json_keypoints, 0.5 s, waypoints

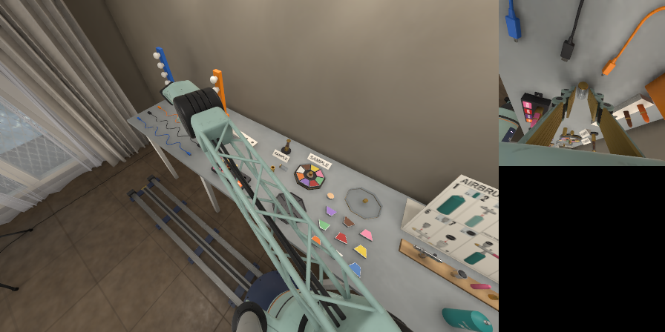R 592 754 32, 6 -57 -82, 100 10 0, 33. Base. Camera 45 243 767, 53 27 -81, 45 -89 0
{"arm": {"points": [585.2, 822.6, 130.2, 565.7, 751.7, 31.7, 618.9, 756.9, 31.9]}, "base": [0.0, 0.0, 0.000]}

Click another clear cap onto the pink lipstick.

{"arm": {"points": [585.3, 822.6, 130.3, 582.2, 753.4, 31.8, 602.5, 755.4, 31.9]}, "base": [0.0, 0.2, 0.000]}
